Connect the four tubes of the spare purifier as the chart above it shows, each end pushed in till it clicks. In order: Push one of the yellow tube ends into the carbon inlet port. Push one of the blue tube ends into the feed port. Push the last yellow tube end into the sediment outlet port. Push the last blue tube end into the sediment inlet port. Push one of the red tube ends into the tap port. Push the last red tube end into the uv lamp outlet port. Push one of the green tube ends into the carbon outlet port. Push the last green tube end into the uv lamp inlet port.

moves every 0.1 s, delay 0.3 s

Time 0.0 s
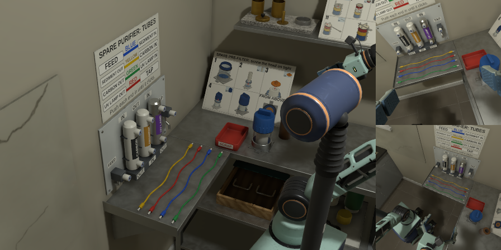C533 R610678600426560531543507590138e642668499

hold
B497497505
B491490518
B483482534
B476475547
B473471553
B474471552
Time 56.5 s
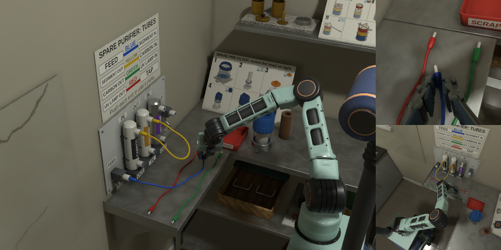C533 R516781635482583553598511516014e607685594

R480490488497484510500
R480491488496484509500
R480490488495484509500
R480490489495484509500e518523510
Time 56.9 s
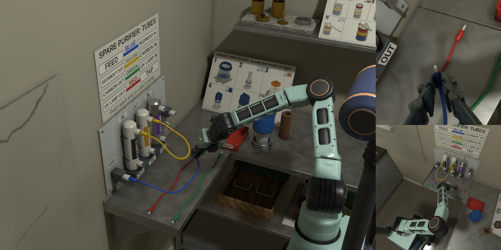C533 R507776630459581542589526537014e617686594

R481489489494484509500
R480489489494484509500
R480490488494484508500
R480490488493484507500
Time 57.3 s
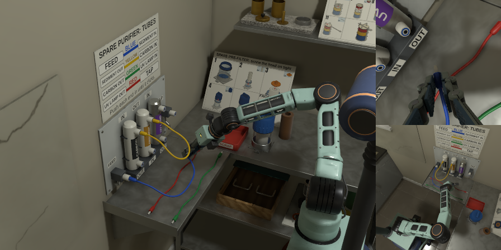C533 R498772624441577524574540555014e624695598

R480491490492484507500
R479493492492484507500
R477495497493485506500
R478498501494487505500
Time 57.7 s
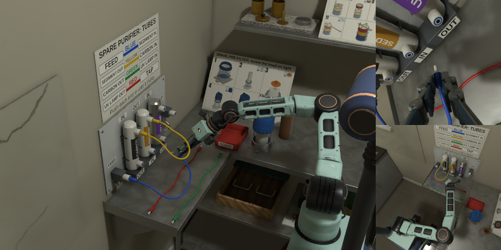C533 R490767619430571500555553565014e625712604

R482500503495490503500
R488501503497494502500
hold
R499500501500500501500
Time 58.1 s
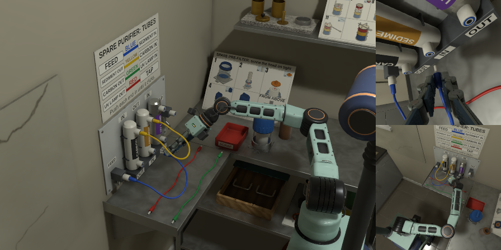C533 R481766619427565479537563568014e615728608

hold
hold
R496499502
R493499504
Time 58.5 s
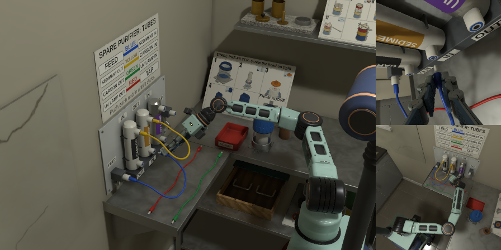C533 R479766620427564477535564568014e614730609

R492500504
R493500503
R493500503
R492500503
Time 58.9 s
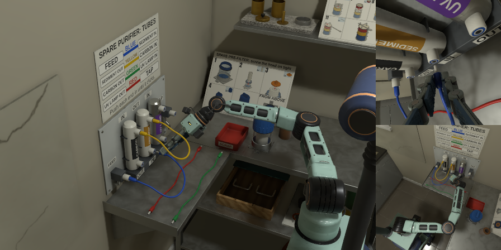C533 R477766621427564477535564568014e611730609

R495500503
R498500502501500501500
hold
hold
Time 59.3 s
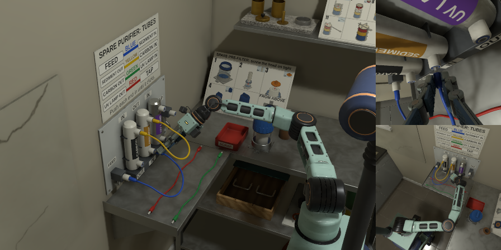C533 R475766622427564476535564568014e608730609

R494500503
R490500505
R488500506
R487500506
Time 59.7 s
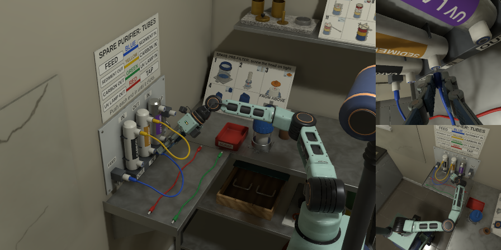C533 R474766622427564476534564569014e607730609

hold
hold
R497500502
R502500499
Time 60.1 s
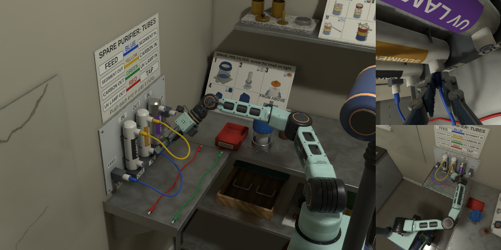C533 R472766623428565475534564569014e603730609

R503500499
R502499499
R502499499
hold
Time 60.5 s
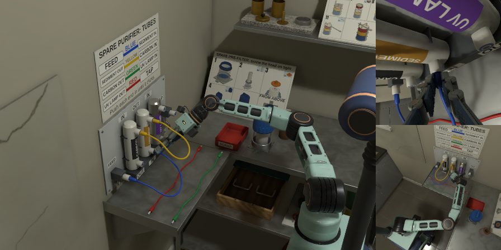C533 R472766623426564477534564569014e606730609

R502499499500500499513
hold
hold
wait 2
R504497501
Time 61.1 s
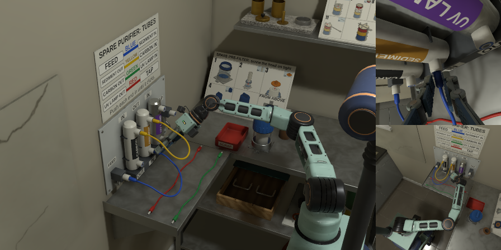C533 R473766622427564477535564569027e606730609

R508494502
R515490503
R520488504501502500500
R523490506503505499500
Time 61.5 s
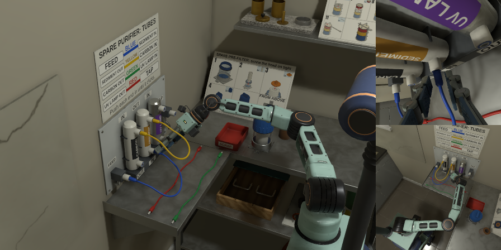C533 R475764623427564477535564569027e607729609

R523495506504508498500e526486496
R521502505506511496500
R520506506507514495500
R520506505507515495500
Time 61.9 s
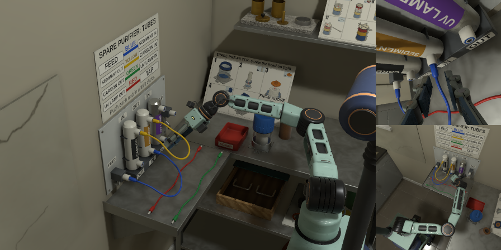C533 R484761625427566485541561568027e618724608

R521507506507515494500
R521507505507515493500
R520507505506514493500
R520507506506514493500
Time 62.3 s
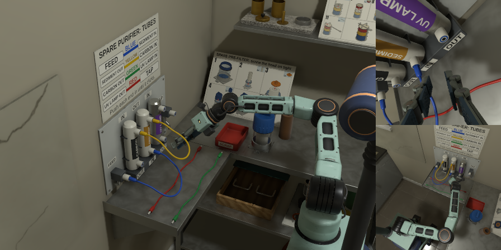C533 R493763628431572508560550563027e626708602

R521507506506515492500e490463482
R520507505505515492500e487468483
R521507505505515492500e484472485
R521507506504515491500
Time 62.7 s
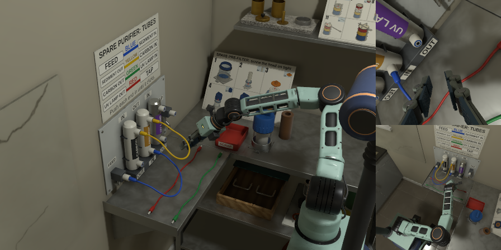C533 R502766630443577529577537553027e625690594

R520507505504515491500
R521508506503516491500
R521507505503515491500
R521507505503515491500
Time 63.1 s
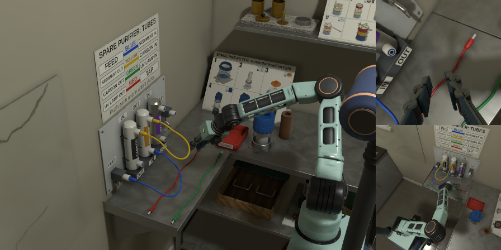C533 R511769633461580546590524536027e618679589

R521507505502515490500
R519506506501514490500
R518506505501513491500
R514504503501510494500
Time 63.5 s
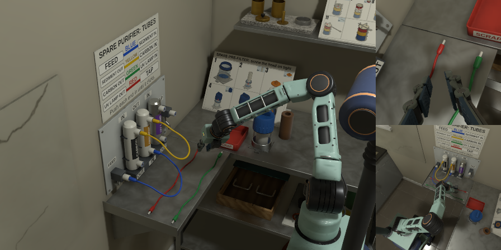C533 R520772635483581556598510515027e609675586

R509502501500506496500
R504501500500503498500e497504503
R500501500e499504503
hold
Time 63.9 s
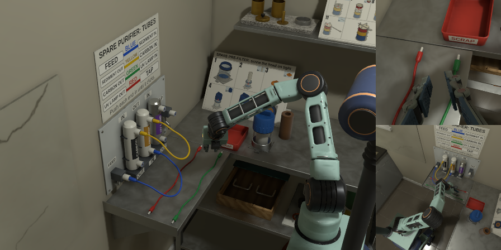C533 R526774637499582558600501500027e603675586

hold
R497502505
R494505512
R489510521
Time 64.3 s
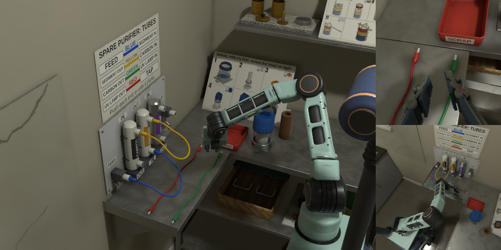C533 R526774637500582558600500499027e603676587

R485512527
R482513531500500500500
R482514531
R483515528501500500500e484524513
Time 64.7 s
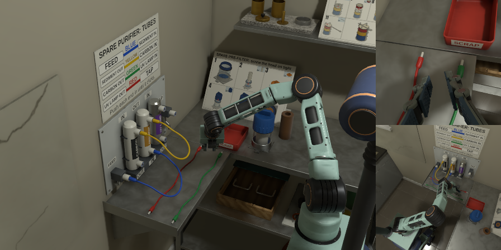C533 R522778645501582557600500499027e599682591

R485514522501500500500e486522511
R490514514
R495514508
R498511503
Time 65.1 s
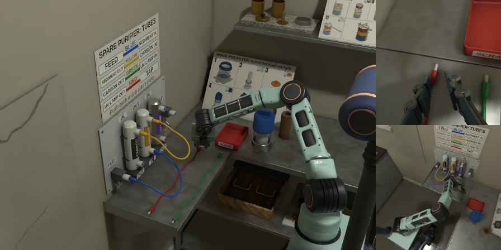C533 R515784657502582557600499498027e591692597

R499507501
R500503500
hold
R500502500
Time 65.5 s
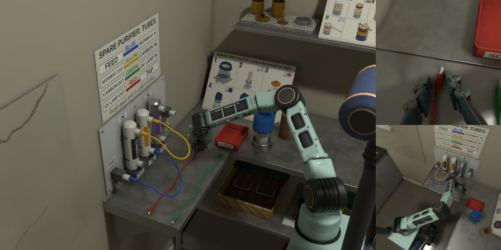C533 R513789659501582558600499499027e589695598

R500502500500500500490
R500502500500500500490
R500502500499500500490
R501502500499500500479
hold
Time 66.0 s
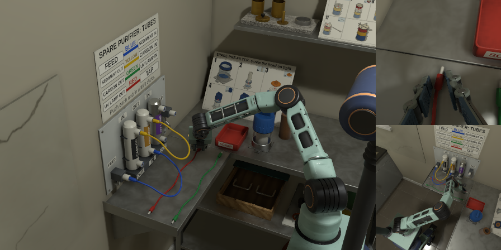C533 R513789659501581558600500499025e590695598

hold
hold
R500501500
hold
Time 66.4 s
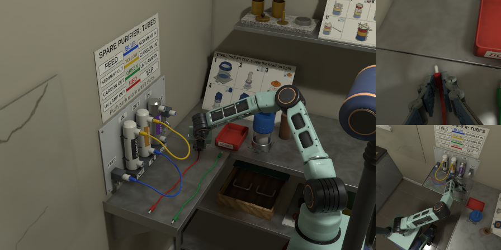C533 R513789659501582558600500499014e590695598

hold
R501496503500499500500
R502490506500498500500
R505479513500495500500
R507471518500492500500
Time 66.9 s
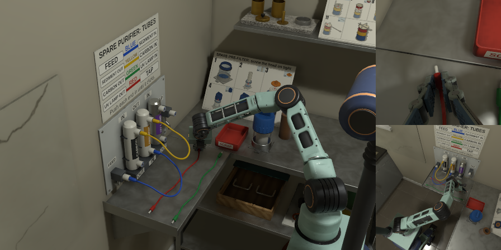C533 R513789659501582558600500499014e590695598

R510464524500489500500e526489497
R512460527500487500500e529492498
R514458530500486500500
R513459530501486501500
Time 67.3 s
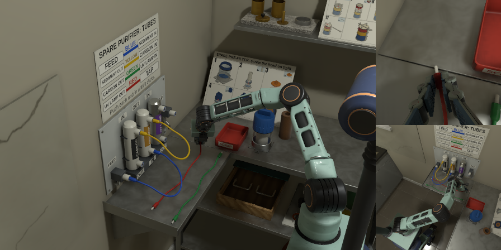C533 R516779665496582557600499508014e597691597

R513459530501486501500
R514459530500486500500
R514459529500487500500
R513460529501486500500
